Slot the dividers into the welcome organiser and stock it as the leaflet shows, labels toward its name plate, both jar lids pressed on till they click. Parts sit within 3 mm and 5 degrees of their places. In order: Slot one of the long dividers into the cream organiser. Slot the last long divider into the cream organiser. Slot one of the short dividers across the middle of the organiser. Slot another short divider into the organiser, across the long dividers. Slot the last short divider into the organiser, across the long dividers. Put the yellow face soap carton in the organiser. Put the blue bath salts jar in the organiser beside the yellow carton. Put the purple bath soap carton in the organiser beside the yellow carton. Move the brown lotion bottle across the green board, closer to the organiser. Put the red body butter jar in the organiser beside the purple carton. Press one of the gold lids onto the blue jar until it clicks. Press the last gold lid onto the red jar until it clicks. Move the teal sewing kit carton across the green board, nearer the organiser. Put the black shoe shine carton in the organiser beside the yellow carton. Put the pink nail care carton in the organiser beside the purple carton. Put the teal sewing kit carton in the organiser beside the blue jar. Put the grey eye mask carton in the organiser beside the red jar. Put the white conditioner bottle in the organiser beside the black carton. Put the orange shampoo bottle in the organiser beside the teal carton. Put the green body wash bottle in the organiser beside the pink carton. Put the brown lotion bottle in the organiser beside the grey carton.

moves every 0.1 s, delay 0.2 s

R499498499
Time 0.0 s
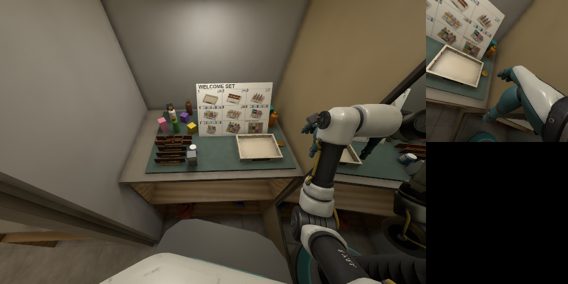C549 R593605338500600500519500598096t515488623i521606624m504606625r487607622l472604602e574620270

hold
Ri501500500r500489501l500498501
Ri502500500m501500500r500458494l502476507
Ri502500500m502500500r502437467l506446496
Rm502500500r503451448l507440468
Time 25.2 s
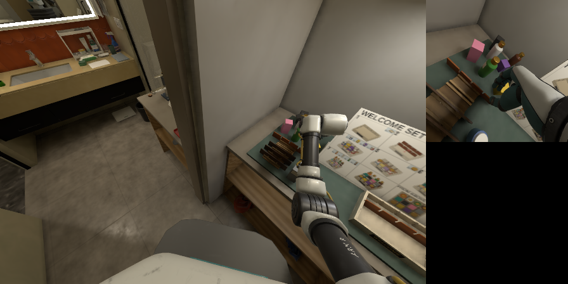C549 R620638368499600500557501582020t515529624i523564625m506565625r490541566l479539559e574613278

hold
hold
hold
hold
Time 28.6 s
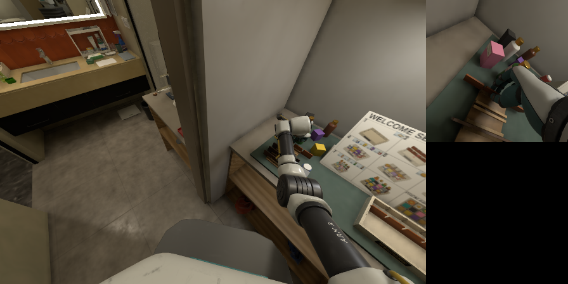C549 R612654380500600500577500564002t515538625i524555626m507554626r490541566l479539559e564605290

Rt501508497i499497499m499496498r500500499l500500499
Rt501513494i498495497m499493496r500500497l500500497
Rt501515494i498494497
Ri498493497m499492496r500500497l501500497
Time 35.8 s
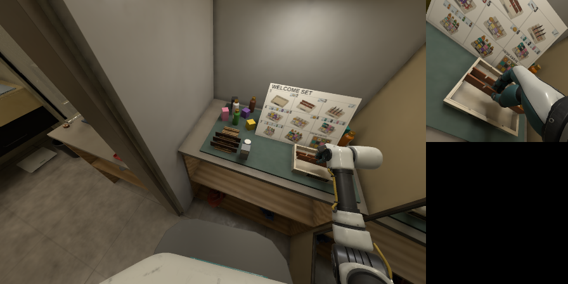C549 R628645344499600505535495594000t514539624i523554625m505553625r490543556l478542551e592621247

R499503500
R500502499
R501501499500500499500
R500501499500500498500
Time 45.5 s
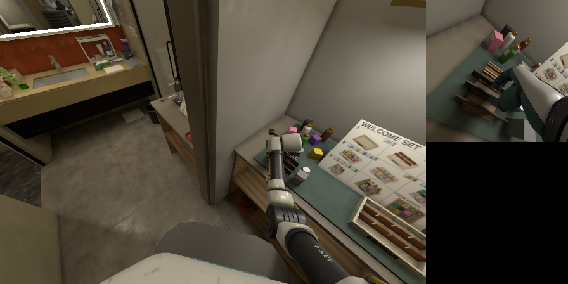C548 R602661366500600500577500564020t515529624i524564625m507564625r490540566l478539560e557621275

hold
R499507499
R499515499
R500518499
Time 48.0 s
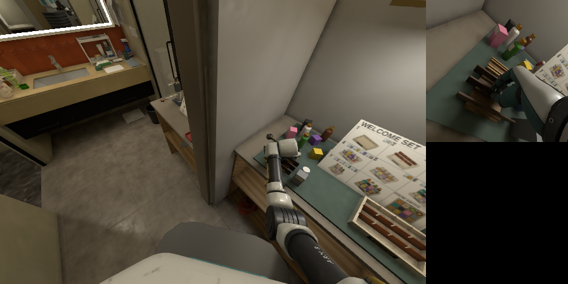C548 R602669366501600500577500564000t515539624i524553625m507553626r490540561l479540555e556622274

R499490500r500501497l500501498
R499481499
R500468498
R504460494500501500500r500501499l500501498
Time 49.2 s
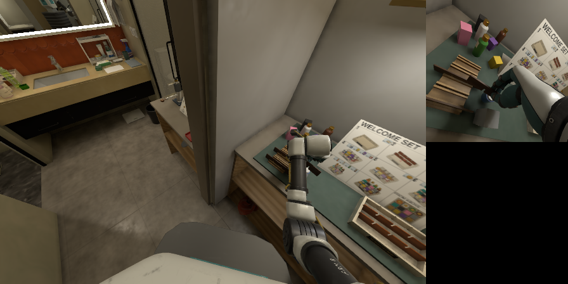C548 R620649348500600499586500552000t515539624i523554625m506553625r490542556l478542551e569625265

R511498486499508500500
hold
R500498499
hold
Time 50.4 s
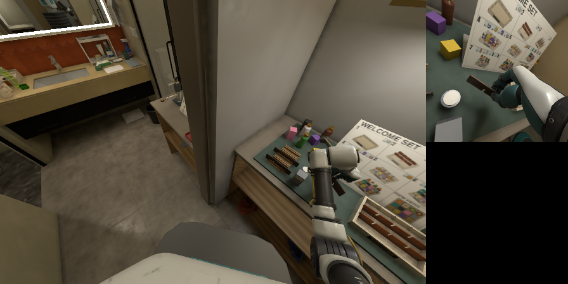C548 R643650325501600500600499506000t515539624i523554625m506553625r490542556l478542551e587624251

R539498457499526499500
R539498458498525499500
R538500458498524498500
R537504457499524498500
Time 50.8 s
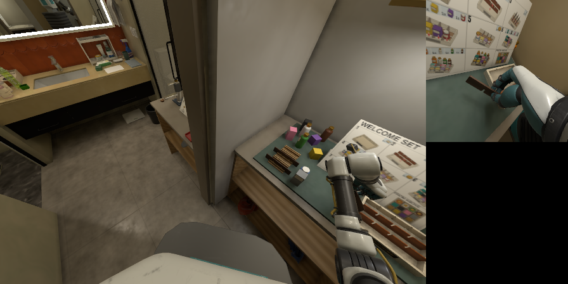C548 R657650310502600499597497475000t515539624i524553625m506553625r490543556l478542551e595620246

R536506457500524498500
R536508458501523497500
R533509462501520497500
R526510470500516498500
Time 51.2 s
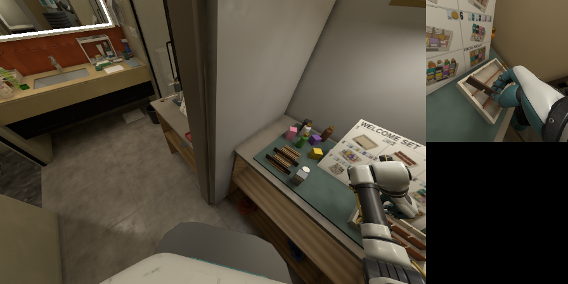C548 R674653291504600497581495441000t515539624i524553625m506553625r490543556l478542551e606613240

R516509480500511498500
R507505491
R501501497
hold
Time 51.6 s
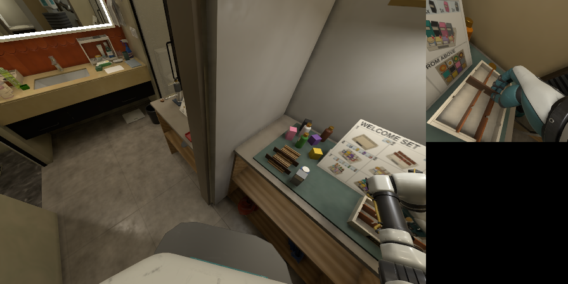C548 R683657281505600497568494427000t515539624i524553625m506553625r490543556l478542551e608610241

hold
hold
R499499499500502501500
R499499499500503501500
R499500500500503501500
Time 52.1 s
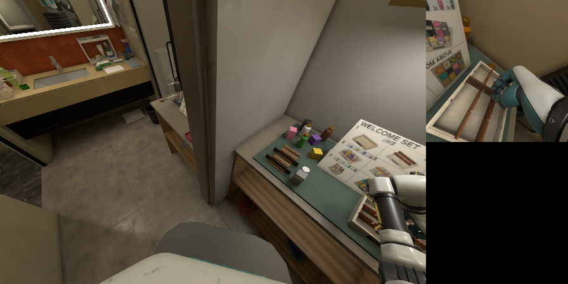C548 R684657281506600496567493426000t515539624i524553625m506553625r490543556l478542551e609610241

R498500500500503501500
hold
R499499499
R499500499
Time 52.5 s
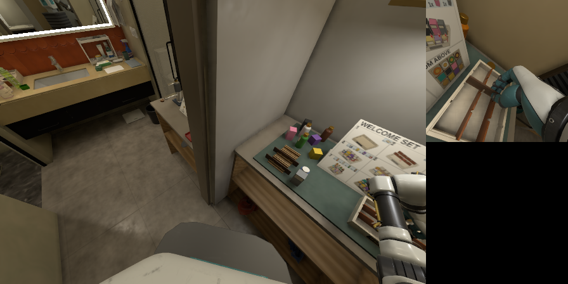C548 R684658280504600496564494424000t515539624i524553625m506553625r490543556l478542551e608610243

R499501499
R499502500
R499502500
hold
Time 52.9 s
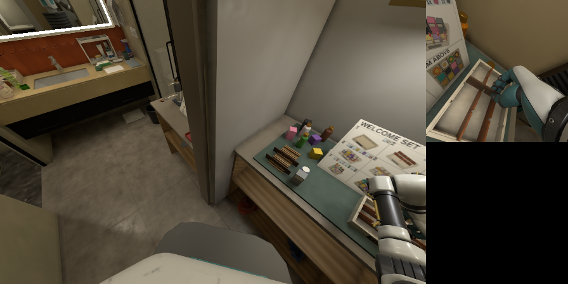C548 R684659280504600496564494423000t515539624i524553625m506553625r490543556l478542551e608610244

hold
hold
R498499498
R498500498501500499500
R498501498
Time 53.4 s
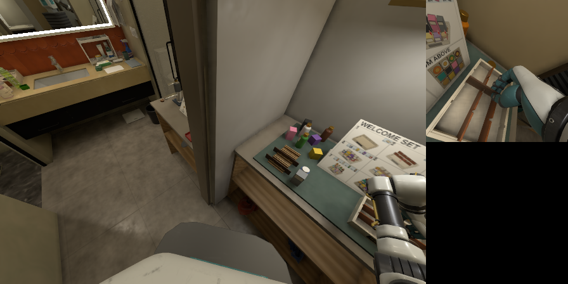C548 R684660281504600496564494423000t515539624i524553625m506553625r490543556l478542551e608610244

R499502499
R499502500
R498502500
R498501499
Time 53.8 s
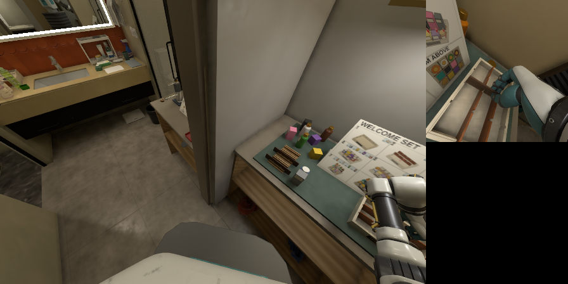C548 R684661280505600497564495423000t515539624i524553625m506553625r490543556l478542551e608610243

R498501499499500501500
R499501500
R499501501499500502500
R499502500
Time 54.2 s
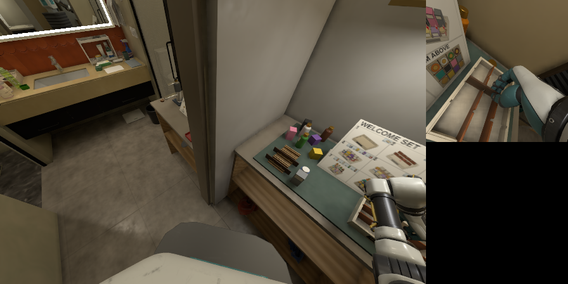C548 R684662280504600496564494423000t515539624i524553625m506553625r490543556l478542551e607611244

R499502500499500501500
R499498500500500500500
R498498500501500499500t502513495i498495498m499494497
R499499499
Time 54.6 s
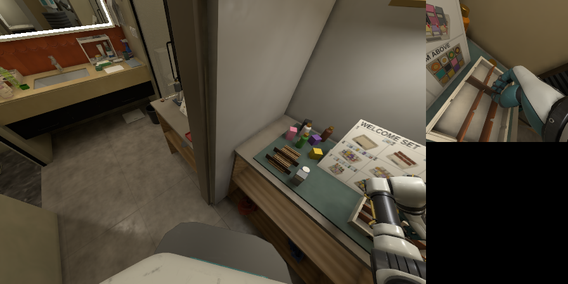C548 R685663280503600495564495423000t515539624i524553625m506553625r490543556l478542551e607610246

hold
hold
hold
R498494499
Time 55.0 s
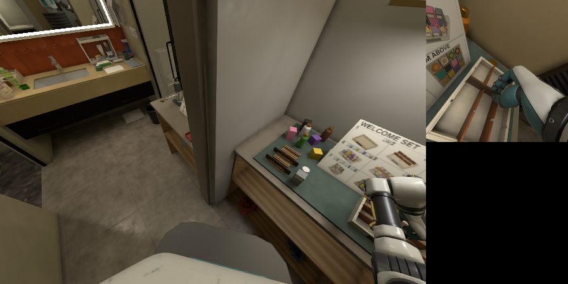C548 R684663280504600496564495423000t515539624i523553625m506553625r490543556l478542551e607610245

R498489499
R498486499
R498486500
hold
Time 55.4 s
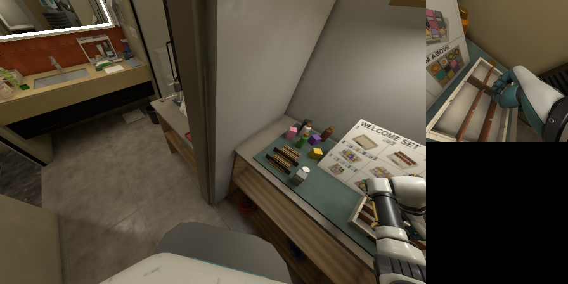C548 R684661280504600496564495423000t515539624i523553625m506553625r490543556l478542551e608610244

R499495500
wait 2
R499498499500499500500
R499498499500498499500
R499499499500497499500
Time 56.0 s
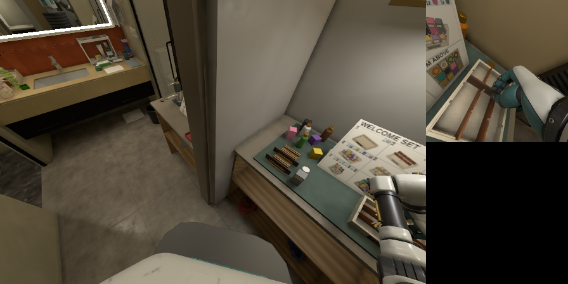C548 R684658280504600496564495423000t515539624i523553625m506553625r490543556l478542551e608610243

hold
R498499500501498500500
R498499500
R499501500
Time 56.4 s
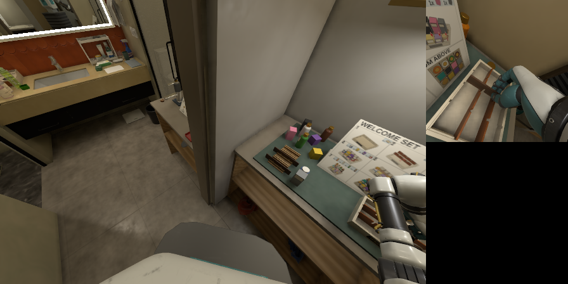C548 R684658280504600496566494425000t515539624i523553625m506553625r490543556l478542551e609610241

R499501500
R499502500
R499502499
hold
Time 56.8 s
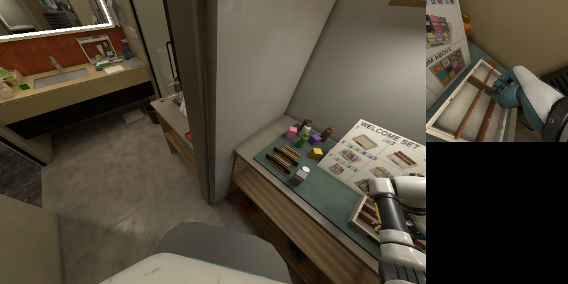C548 R684659280504600497567495426000t515539624i523553625m506553625r490543556l478542551e608610241

Rt501513496m500494498
R498498500
hold
hold
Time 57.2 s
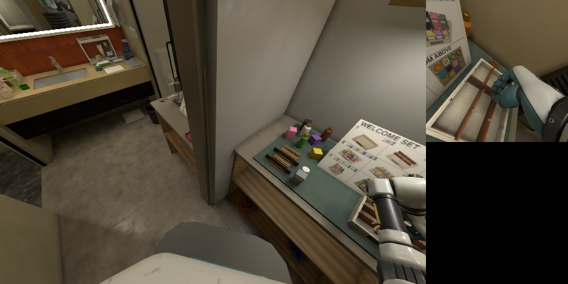C548 R684660280504600497567495426000t515539624i523553625m506553625r490543556l478542551e608610241

hold
hold
R499499500499501499500
R499500500499501498500
R499502500
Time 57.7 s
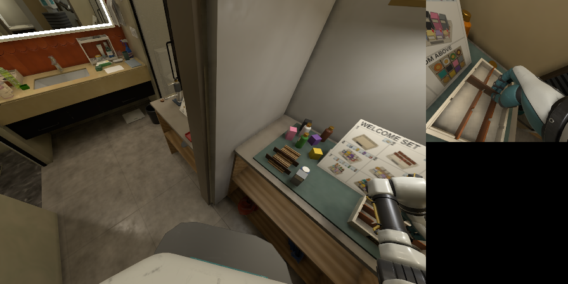C548 R684660280505600497567495426000t515539624i523553625m506553626r490543556l478542551e608610241

R499503499
R498502499
R497501499
R497502499
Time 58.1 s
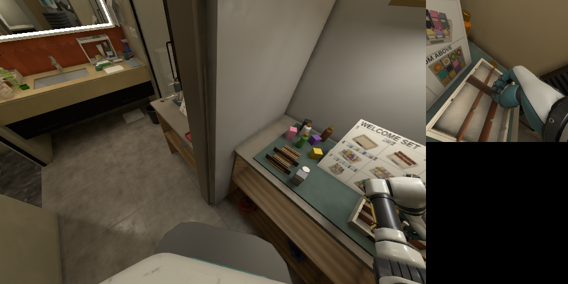C548 R684662280506600496566493425000t515539624i523554625m506553626r490543556l478542551e607611242

R498503499499500501500
R498503499498500502500
R498498499500500500500
R498498498t499512495m499493496
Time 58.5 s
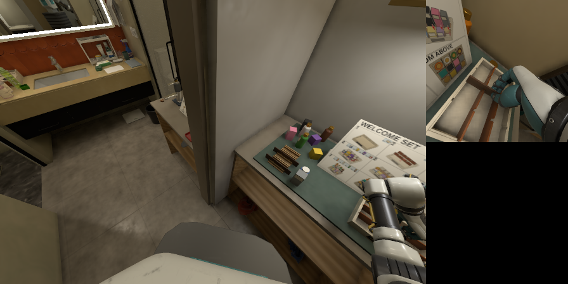C548 R684663280505600495566493425000t515539624i523554625m506553626r490543556l478542551e607611244

hold
hold
hold
R497498499
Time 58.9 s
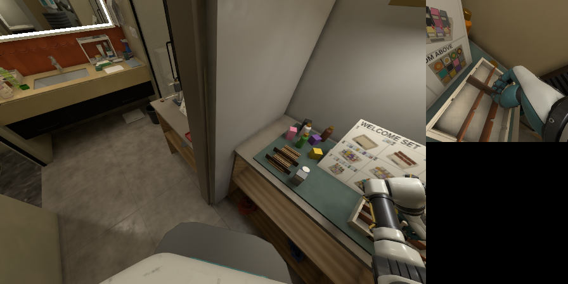C548 R684663280506600496566493425000t515539624i523554625m506553625r490543556l478542551e607611243

R497498498499500501500
R497494498
R497490498
R498488498
R499488499
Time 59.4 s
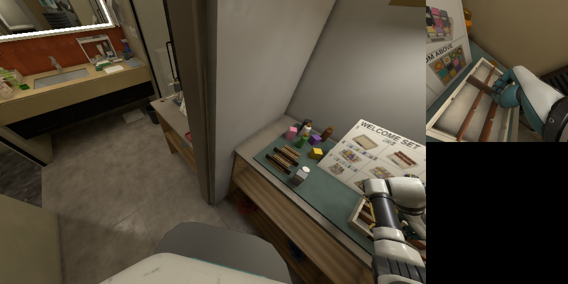C548 R684662280505600495566493425000t515539624i523553625m506553625r490543556l478542551e607611243

R499491499
hold
hold
hold
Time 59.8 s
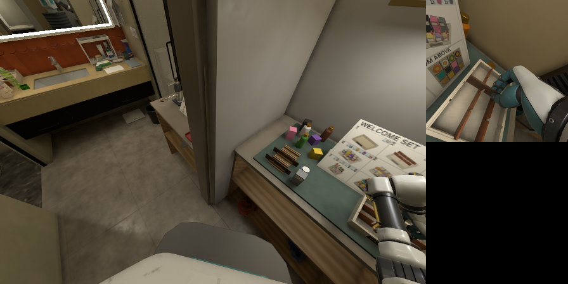C548 R684658280505600495566493425000t515539624i523553625m506553625r490543556l478542551e608610242

R499498499501501499500
R498499499502501499500
hold
R499500500
R499500500
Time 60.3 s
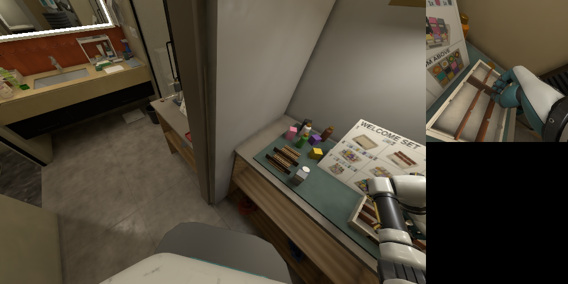C548 R684658280506600496565493425000t515539624i523553625m506553625r490543556l478542551e608610241

R498501500
R498502499
R499502499t498512496i500495498
R499501499
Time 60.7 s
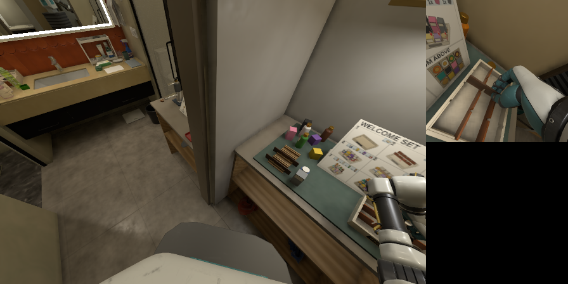C548 R684659280506600497565494425000t515539624i523553625m506553625r490543556l478542551e608610241

hold
hold
hold
R499498500500501500500
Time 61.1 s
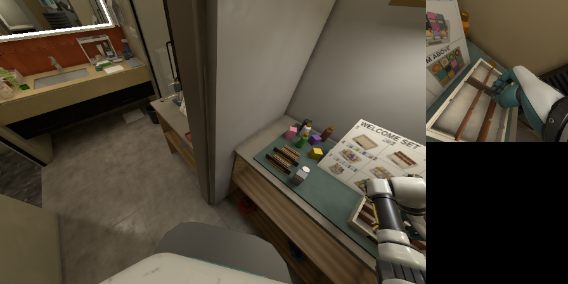C548 R684660280506600497565494425000t514539624i524553625m506553625r490543556l478542551e608611241

R499498500500502500500
hold
hold
Rt500513496
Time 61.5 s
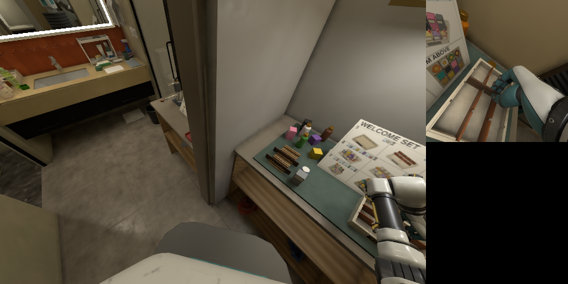C548 R684660280505600497564494424000t514539624i524553625m506553625r490543556l478542551e608611242

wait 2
R499499499500500501500
R500500500
R500501500500500501500
R499502500500500501500
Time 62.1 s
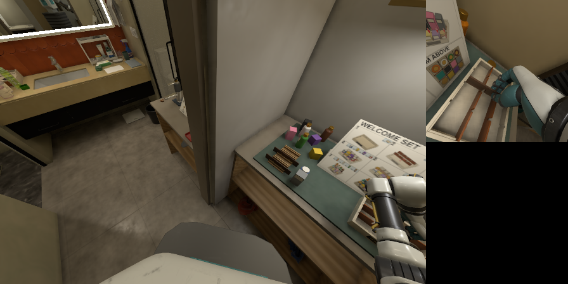C548 R684661280504600497564495423000t514539624i524553625m506553625r490543556l478542551e608610243

R499502500
R500502500
R499501500
R498501500500500499500
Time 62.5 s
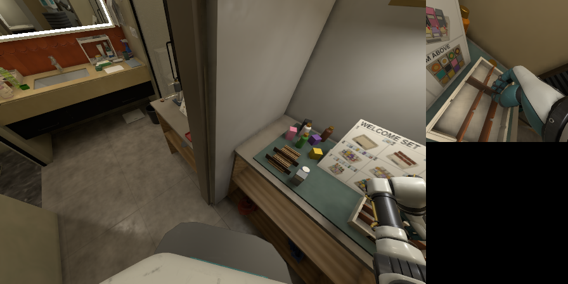C548 R684662280503600497564495423000t514539624i524553625m506553625r490543556l478542551e607610244

R498501499501500498500
R498502498502500498500
R498501498
R498500499501500499500
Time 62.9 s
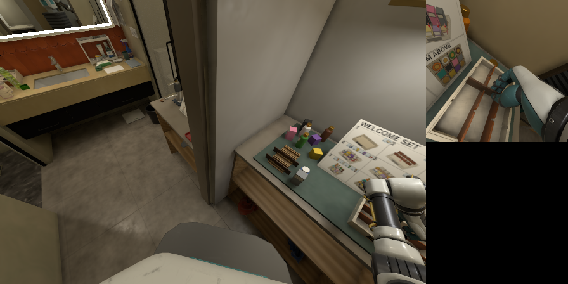C548 R684663280505600497564495423000t514539624i524553625m506553625r490543556l478542551e607611244

hold
hold
R498494499t501513495
R498489499
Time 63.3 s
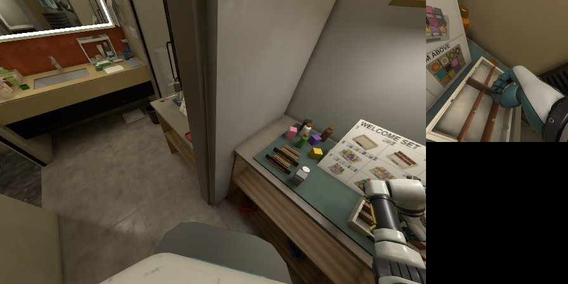C548 R684664280506600499564495423000t514539624i524553625m506553625r490543556l478542551e607611242

R499485500
R499485500
hold
hold
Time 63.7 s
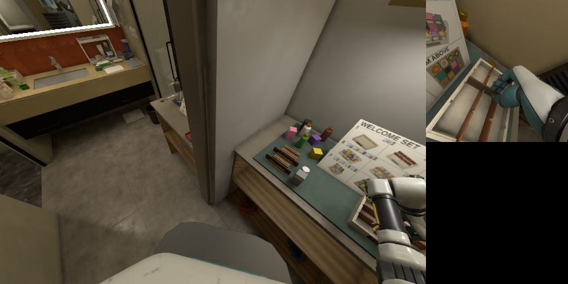C548 R684660280506600499564495423000t514539624i524553625m506553625r490543556l478542551e608610241

R498498499
hold
hold
R499497500500500499500
R499497500501500498500
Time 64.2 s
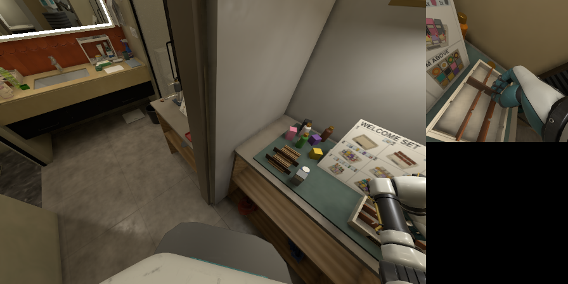C548 R684659280506600498564495423000t514539624i524553625m506553625r490543556l478542551e609610240

R498497501501500497500
R498497500
R498498500
R498499499501500499500
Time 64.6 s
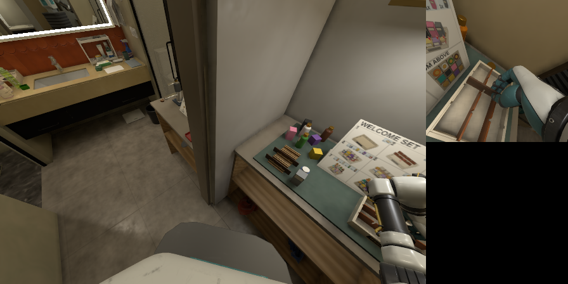C548 R684658280509600499564494423000t514539624i524553625m506553625r490543556l478542551e608610239

R499500500
R499501500
R499502500
R498502499
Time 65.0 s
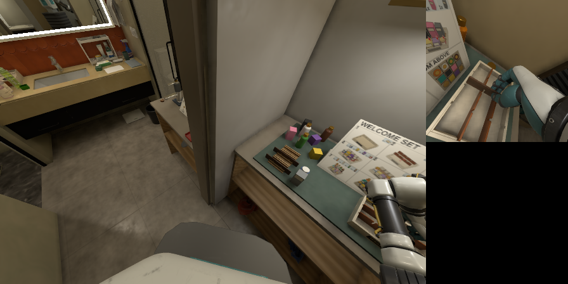C548 R684659280510600500564494423000t514539624i524553625m506553625r490543556l478542551e608611239

hold
hold
R499498500t502513495i498494498
hold
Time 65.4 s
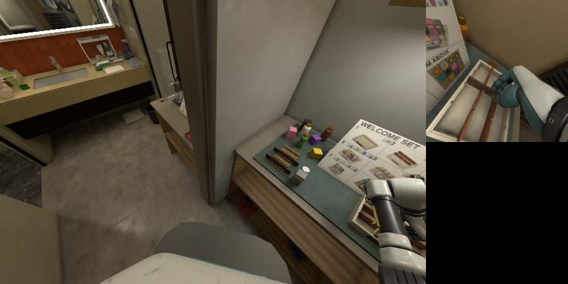C548 R684660280510600500564494423000t514539624i524553625m506553625r490543556l478542551e608611239

hold
hold
R499499500499499500500
R499499500498498500500
hold
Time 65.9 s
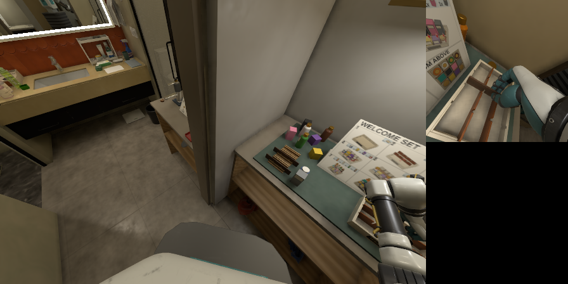C548 R684660280510600500564494423000t515539624i524554625m506553625r490543556l478542551e608611239

hold
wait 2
R498498500500500501500
R498499500
R499500500500500501500
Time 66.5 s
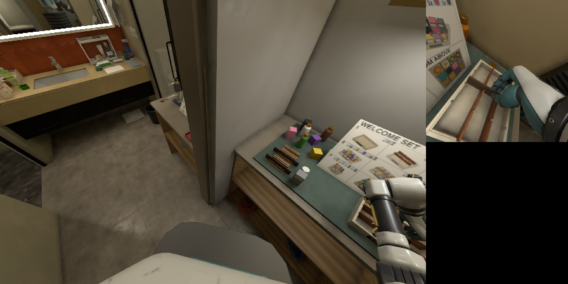C548 R684660280509600499565493425000t515539624i524554625m506553625r490543556l478542551e608611240

R499502500
R499503500
R499502500
R499501500
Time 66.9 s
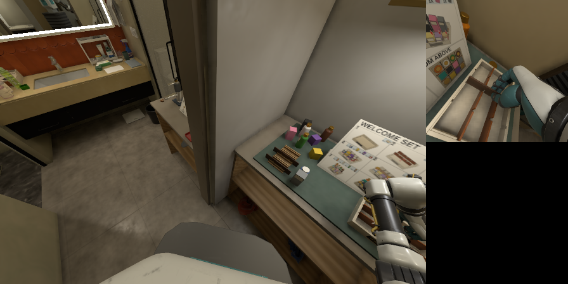C548 R684661281508600499565494425000t515539624i524554625m506553625r490543556l478542551e607611241

R499501500501500499500
R498502499501500498500
R497502498502500498500
hold
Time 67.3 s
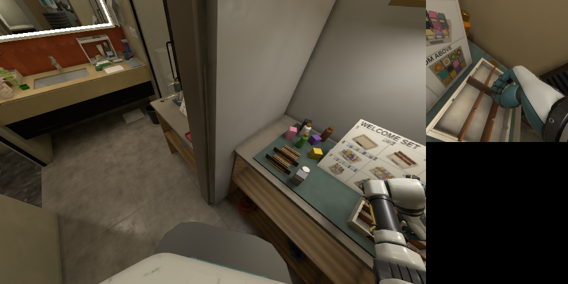C548 R684663281508600499565494425000t515539624i524554625m506553625r490543556l478542551e607612241

R498499499501500499500
hold
Rm500494497
hold
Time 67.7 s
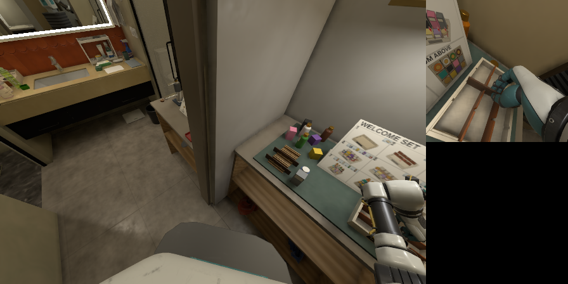C548 R684663280510599501565494424000t515539624i524554625m506553625r490543556l478542551e607612239

R499498499
R499493499
R499488499
R499484500
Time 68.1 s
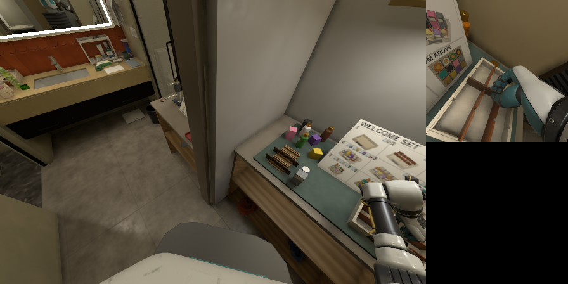C548 R684663280510599501565494424000t515539624i524554625m506553625r490543556l478542551e607612239

R499485500
R499489500
hold
hold
